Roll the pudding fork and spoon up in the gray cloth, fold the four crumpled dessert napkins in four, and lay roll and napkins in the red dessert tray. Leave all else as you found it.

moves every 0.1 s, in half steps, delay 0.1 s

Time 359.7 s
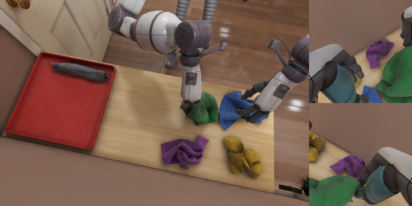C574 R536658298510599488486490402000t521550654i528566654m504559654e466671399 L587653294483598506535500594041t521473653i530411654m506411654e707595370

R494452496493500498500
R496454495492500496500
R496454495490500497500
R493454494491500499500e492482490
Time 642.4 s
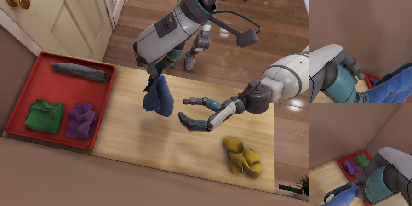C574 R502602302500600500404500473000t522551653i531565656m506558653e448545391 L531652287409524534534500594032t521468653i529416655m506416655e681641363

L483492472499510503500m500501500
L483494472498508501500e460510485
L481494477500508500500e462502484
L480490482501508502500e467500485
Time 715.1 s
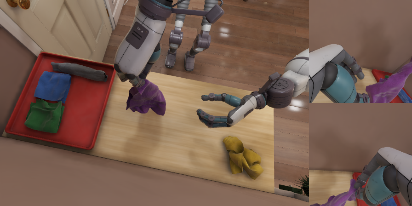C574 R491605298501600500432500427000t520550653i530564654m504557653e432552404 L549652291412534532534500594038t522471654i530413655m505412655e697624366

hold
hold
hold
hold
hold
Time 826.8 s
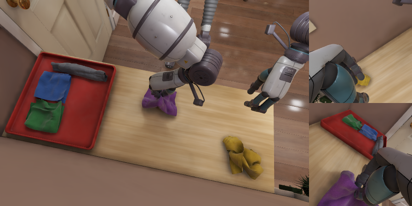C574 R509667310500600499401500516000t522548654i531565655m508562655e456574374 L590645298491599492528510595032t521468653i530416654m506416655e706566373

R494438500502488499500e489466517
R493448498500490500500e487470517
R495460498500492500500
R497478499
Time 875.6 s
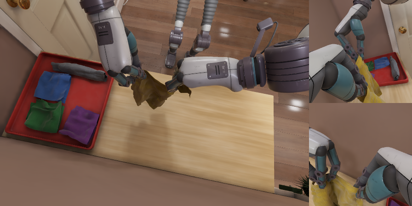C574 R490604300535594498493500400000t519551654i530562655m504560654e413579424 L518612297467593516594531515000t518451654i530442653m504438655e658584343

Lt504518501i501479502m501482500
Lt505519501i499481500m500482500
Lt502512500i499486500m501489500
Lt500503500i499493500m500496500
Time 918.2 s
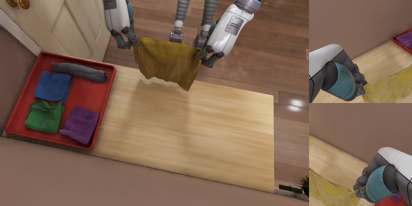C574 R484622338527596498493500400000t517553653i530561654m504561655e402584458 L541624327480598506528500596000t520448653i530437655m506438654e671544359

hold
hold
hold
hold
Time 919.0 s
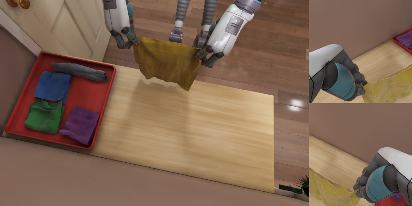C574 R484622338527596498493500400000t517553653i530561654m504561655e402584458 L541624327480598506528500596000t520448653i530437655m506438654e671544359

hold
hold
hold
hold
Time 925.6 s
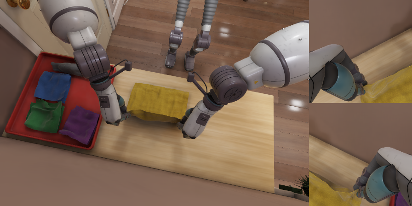C574 R474667288527596502492505400000t517553653i530561654m504561655e415592416 L531669278482598511528495596000t520449653i530437655m506438654e647572342

R509500537485500501500 L509500535485500506500
R509500537485500499500e479504546 L511502534485500506500
R507502538485500499500e480504546 L511502534487500505500e534512505
R507500538485498501500 L510502533486500503500e527510505
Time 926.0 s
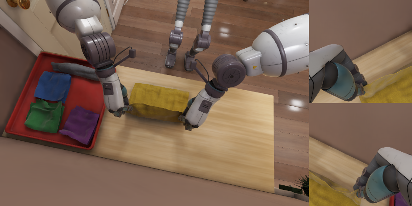C574 R476667295527596491492493401000t517553653i530561654m504561655e411593426 L533668285478598500528506596000t519449653i530438655m506438654e654573343

R509496535485498501500 L507496531486500503500e525510504
R509506537487500500500e493508526 L509508535487500505500e527522503
R509508535487500500500e487518541 L508508533487500505500
R509514537487500500500e486522543 L510514533489500504500
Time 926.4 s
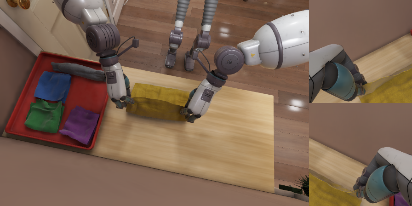C574 R477667302526595482493483402000t517553653i530560654m504561655e408595434 L534668291476596490527517595000t519449653i530438655m506438654e659576344

R508520540487500500500 L510516533488500502500
R511526541487500500500 L509524537488500502500
R509522537487500500500 L508520533487502505500
R509524535487500500500 L509522531489500504500
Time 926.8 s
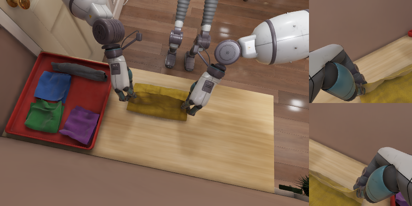C574 R479670309525593474493475404000t517553653i530560654m504561655e405599442 L536672298474595482527525593000t519449653i530438655m506438654e663582345

R507522531489498500500 L508524529491500503500
R507520525491498499500 L506520523492500503500
R503516520494500500500 L504516518494500502500e507518502
R504508511
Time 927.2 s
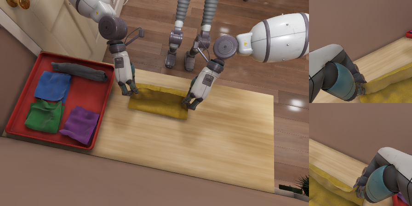C574 R481674315525591467493467406000t517553653i530560654m504561655e404603449 L538675303471592475527533591000t519449653i530438655m506438654e667590345

hold
hold
hold
hold
hold
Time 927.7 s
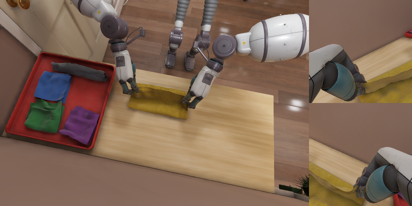C574 R481675317525591466493466406000t517553653i530560654m504561655e404604450 L538677304471592474526534590000t519449653i530438655m506438655e667591345

R500506506497500499500 L503504508498500501500
R503510514496500499500 L505510513496500501500
R504518522494500500500 L505516519494500502500
R503518526494500500500 L505516524494500500500
R505524530494500500500 L506520528492500501500e504520501
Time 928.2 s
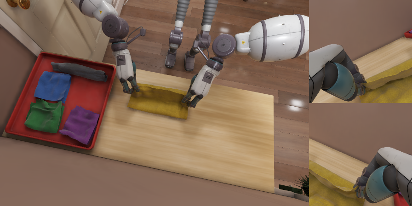C574 R482677319525590463493464407000t517553653i530560654m504561655e404605452 L539678306470591472526536590000t519449653i530438655m506438655e668593346

R505522530492500501500 L505520526492500503500
R505524532491500499500 L505522526492500503500
R505522530491500499500 L505518524492500503500
R503518525494500500500 L506514521
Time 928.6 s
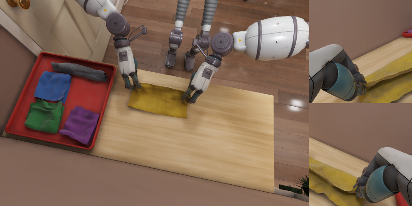C574 R483682325524588459493459409000t517553653i530560654m504561655e403608457 L540682311469589468526541588000t519449653i530438655m506438655e669598346

R502514518496498499500 L504512518496500501500
R503508509
R501504504 L501504502
hold
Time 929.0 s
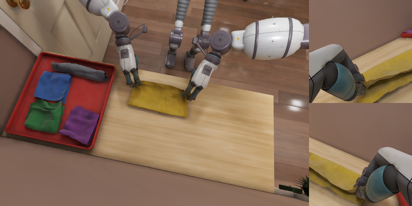C574 R483685329525586456493456410000t517553653i530560654m504561655e403610460 L540684315468588465525544586000t519449653i530438655m506438654e670602347

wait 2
Rt508531486i498481491m503491494 Lt506469486i499520491m501508495
Rt506512494i499496497m502502498 Lt504488494i500503498m500497498
Rt504489500i500513501m500515501 Lt503509499i500488500m500486500
Rt504482501i500518501m500516501 Lt504517501i501482500m500486500
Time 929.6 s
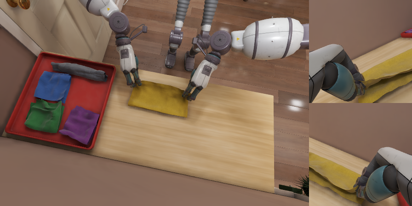C574 R483685329525586456493456410000t518553653i531561654m505563655e403610460 L540684315468588465525544586000t518448653i529437655m506436654e670602347

Rt505478501i499521501m501517500 Lt504519501i500482499m500483500
Rt502486501i499514500m501510499 Lt501513501i500487500m500491500
Rt500495500i499505499m501504499 Lt500504500i500496500m500496500
Rt500501500
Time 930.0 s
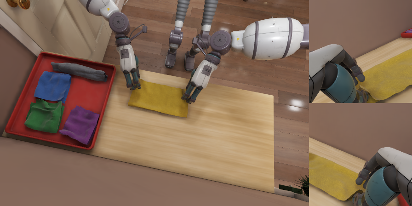C574 R483685329525586456494456410027t522534653i530581655m506581655e403610460 L540684315468588465525544586027t522466653i530419654m506418654e669602347

R500500506m500499500 L502500506t500499500
R499500515t500501500 L504500516e500498500
R501498525 L506498528e500498500
R501496532499502503500 L509496535e501500502
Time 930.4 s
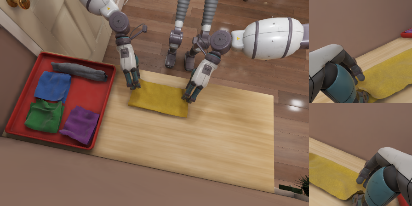C574 R483685330525586456494456410026t522535653i529582654m506582654e403609461 L541684316468588465525544586027t522466653i530418654m506418654e670602347

R501496532 L511496534
R501496527 L510494528
R500492517502500499500 L508492521
R501486508504500499500 L507486512502500499500
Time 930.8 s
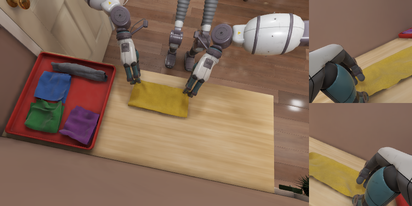C574 R483684336524586455493456411027t522534653i529582654m506581654e402608466 L542683322468588464525544586027t522466653i530418654m506418654e671603347

R501476502506500500500 L507478506504500499500e507476502
R500468500508500499500 L510468503508498497500e509460501
R500460500508500499500 L510460503509500497500
R500458500508498499500 L510460503509500497500
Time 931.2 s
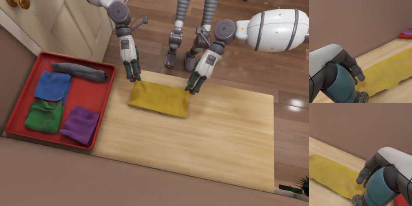C574 R483679337524588458493459409027t522534653i529582654m506581654e402605467 L544679324469589466525542587027t522466653i530418654m506418654e673599348

R500460500508498499500 L509462501509500497500
R499468498508500499500 L508468499508500497500e510462505
R499480498506500500500 L504478501506500498500
hold
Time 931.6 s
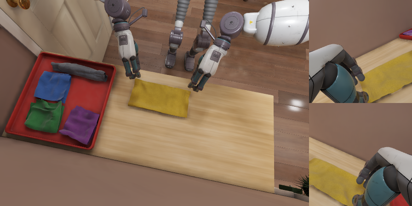C574 R483672337525590464493464407027t522534653i529582654m506581654e402602469 L546672325471591472526536590027t522466653i530418654m506418654e676591349

R500498500
hold
hold
R504498494503508501500t500496500i500504500m500505500 L512496493502502499500t500504500i500496500m500496500
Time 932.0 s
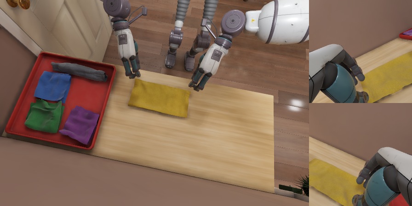C574 R483671337525590465493465406027t522534653i529582654m506581654e402602468 L546671325471592473526534590027t522466653i530418654m506418654e676589349

R509494490505514502500t500492500i500507500m500508500 L524490489503502497500t500507500i500493500m500493500
R514490486507520502500t500491500i500509500m500509500e504504458 L537484484504502494500i500494500
R513488484508522504500e506504451 L541484485506502493500
R512488481508524504500e508506442 L546482481506504493500
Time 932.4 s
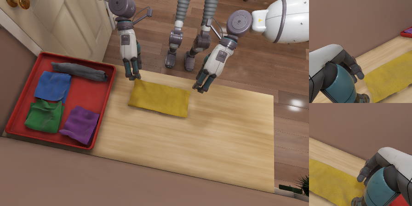C574 R485669335521592466484469406042t522527653i529589654m506589654e402603464 L551669323473593476528532591039t521472653i530412654m506412654e680587351

R514490480508526505500 L547480478506504493500
R517488477510528505500 L551478477508504493500e545458530
R519486476510530505500 L553476476508504493500
R517488477510530505500 L553476476507504491500e538452533
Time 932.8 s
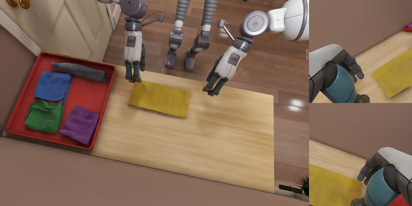C574 R487667331513594469467474409045t522525653i529591654m506591654e404604452 L561665319477595481532526591040t521472653i530412654m506412654e689580357

R517490477510532505500 L556478477507504491500e538456535
R517488477510532505500 L553476476507504491500
R519492476512532504500 L553478476509504490500
R518494479511530502500 L551480477509504490500e531478531
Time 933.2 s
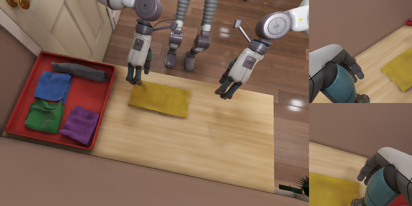C574 R490665327504596473449479417046t522525653i529591654m506591654e408606435 L572660315482597486536520591040t521472653i530412654m506412654e697571364

R518496480510530503500e534506419 L547480476508504493500e535494532
R517498481507530502500e536504425 L545482477508504493500e529494528
R518498480507530502500 L541480479505506492500e519482523
R519502482508530499500 L535484481507506491500e517492517
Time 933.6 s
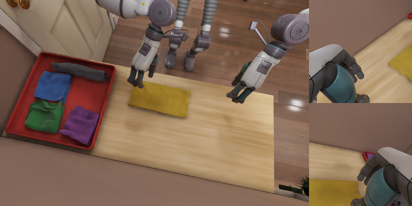C574 R494664323499598479433484428046t522525653i529591654m506591654e415608419 L582656310487599492540512591040t521472653i530412654m506412654e704568370

R519504482508530499500 L531486480507504491500e520508514
R518504480508532499500 L531486480508504493500e513500512
R522508484508532499500 L533490479508506493500e509490512
R522506484508532499500 L530488478507506491500e510496509
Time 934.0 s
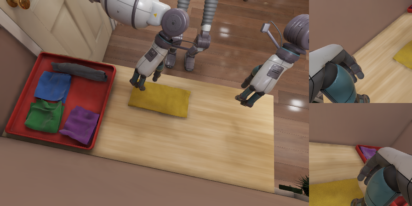C574 R497665320496599485418488444046t522525653i529591654m506591654e423610407 L589654307493600497544505590040t521472653i530412654m506412654e707568374

R522504484508532499500e544498441 L530486478505506492500e511510507
R520506484508532499500e543482444 L529490481505506492500e508508505
R520506484508530497500e541474449 L527488480506506493500
R518506485506530498500e539474454 L524490483506506493500
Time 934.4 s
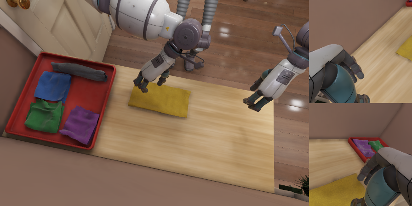C574 R501666317495599491408492463046t522525653i529591654m506591654e432610395 L596651303499600502548499588040t521472653i530412654m506412654e709568375

R516508486506530498500e539476456 L520490484506504493500
R514508486506528498500e535472462 L517494487504502494500
R515508488506526498500e536470464 L514496491503502497500
R514510491506524498500e531474469 L507498495
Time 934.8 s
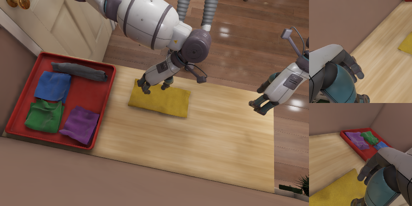C574 R504668315496600495402495482046t522525653i529591654m506591654e439605386 L600650300503600505550494586040t521472653i530412654m506412654e708566375

R512510493504522499500e525480476
R511512494504520499500e524486478
R509514495502518499500e521492482 L500500500
R508518493501518497500e520500484
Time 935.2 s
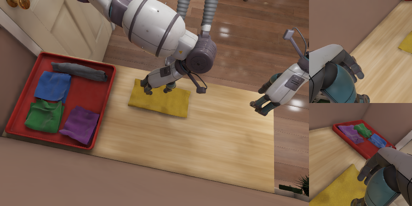C574 R507670313497600499400497497046t522525653i529591654m506591654e445601381 L600649299503600506550493586040t521472653i530412654m506412654e708566376

R509526495501518497500e517508487
R507528495501518497500e517508487
R508530497501516497500e517504487
R505526496501514497500e512500491
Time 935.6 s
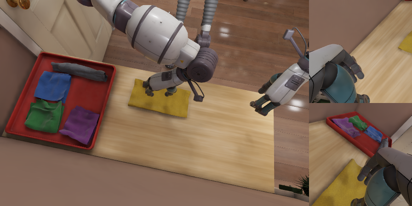C574 R508675312498600500401498510046t522525653i529591654m506591654e449601378 L600650299503600506550494586040t521472653i530412654m506412654e708566376

R505522496501512497500e512496491
R504520499501510497500e512492491
R504516499499510498500e510490492
hold
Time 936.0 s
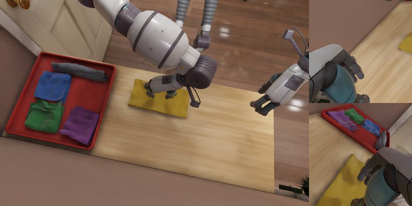C574 R510680312500600500402500518046t522525653i529591654m506591654e452601376 L600649299503600506550494586040t521472653i530412654m506412654e708566376

hold
hold
R500500500
hold
hold
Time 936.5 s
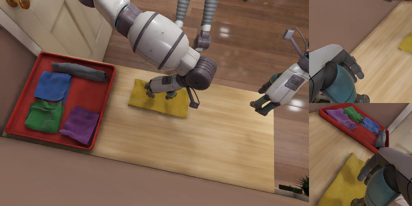C574 R510680312500600500402500520046t522525653i529591654m506591654e452600375 L600649299503600506550494586040t521472653i530412654m506412654e708566376

hold
R502500499
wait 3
R500508500e505492496
R500516500e505488496
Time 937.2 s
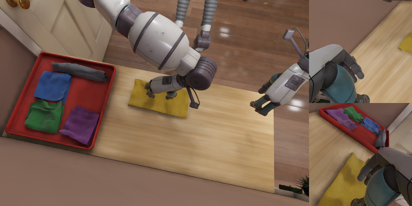C574 R510680312500600500402500520046t522525653i529591654m506591654e452600375 L600649299503600506550494586040t521472653i530412654m506412654e708566376

R499522498500498500500e510488492
R501524497e507490495
R500524500e507490495
R500520500e507490495
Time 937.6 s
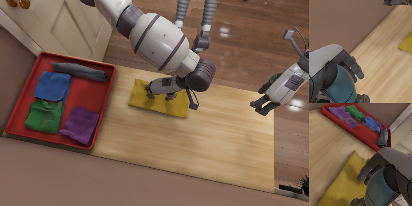C574 R510685311500600500402500519046t522525653i529591654m506591654e454597374 L600649299503600506550494586040t521472653i530412654m506412654e708566376

Re505494496
hold
hold
R500500500
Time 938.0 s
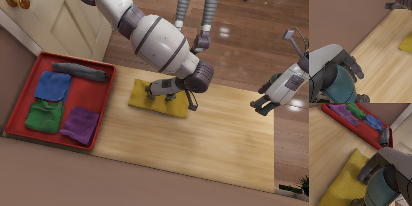C574 R510687311500600500402500519046t522525653i529591654m506591654e455597373 L600649299503600506550494586040t521472653i530412654m506412654e708566376

hold
R500502500
R500504500
R500508500
R500508500
R500508500
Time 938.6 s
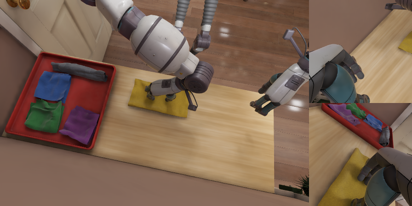C574 R510688311500600500402500519046t522525653i529591654m506591654e455597373 L600649299503600506550494586040t521472653i530412654m506412654e708566376

R500508500
R500510500i501500501
R500508500500498500500
hold
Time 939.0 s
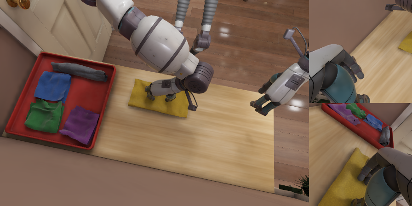C574 R510688311500600500402500519046t522525653i529591654m506591654e455598373 L600649299503600506550494586040t521472653i530412654m506412654e708566376

hold
Rt499500500
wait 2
R500510500500500500500
hold
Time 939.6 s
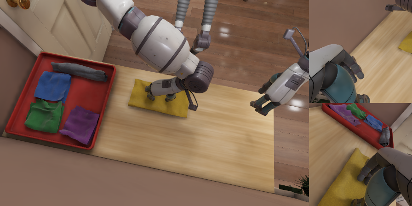C574 R510688311499600500402499518046t521525653i530591655m506591654e455597373 L600649299503600506550494586040t521472653i530412654m506412654e708566376

R500508500
Ri500501500
hold
hold
R500508500503500501500
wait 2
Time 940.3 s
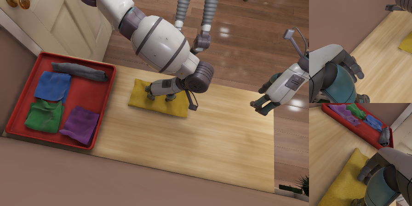C574 R510688311499600500402499519046t521525653i530591655m506591654e455598373 L600649299503600506550494586040t521472653i530412654m506412654e708566376

hold
hold
R500508500500500500500
R500510500499500498500
hold
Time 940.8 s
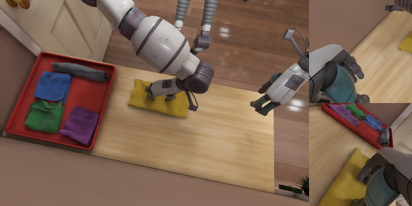C574 R510688311499600500402499519045t521525653i530591655m506591654e455598373 L600649299503600506550494586040t521472653i530412654m506412654e708566376

R498508501501498497500
hold
Ri501501500
hold
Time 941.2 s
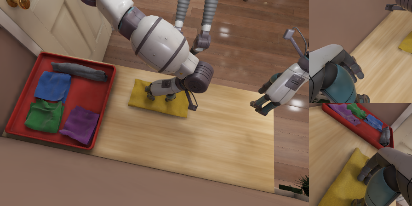C574 R510688311500600500402500518046t521525653i530591654m506591654e455598373 L600649299503600506550494586040t521472653i530412654m506412654e708566376

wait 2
Rt500500501
hold
Ri500501501
R500510500t501499500
R500510500500500500500t501503499i500500501m500499500
Rt500507499i500496500m500495500
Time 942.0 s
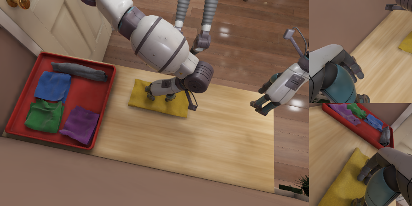C574 R510688311500600500402500518045t521525654i530591655m506591654e455598373 L600649299503600506550494586040t521472653i530412654m506412654e708566376

R500508500t500506500i500494500
Ri500494500m500495500
Rt500504500i500494500m500495500
R500510500t500505500i500494500
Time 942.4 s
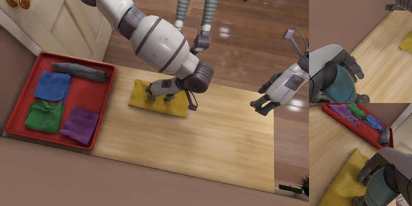C574 R510688311500600500402500519035t521531654i530587655m506586654e455598373 L600649299503600506550494586040t521472653i530412654m506412654e708566376

Ri500493499m500495500
R500508500t500504500i500498500m500495500
Rt500505500
R500508500t500505500m500495500
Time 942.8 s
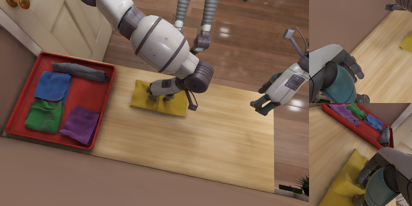C574 R510688311500600500402500519025t521535654i530582655m506580654e455598373 L600649299503600506550494586040t521472653i530412654m506412654e708566376

Rt500505500i500501500m500495500
Rt500506500m500495500
Rt500506500m500495500
Rt500506499m500495500
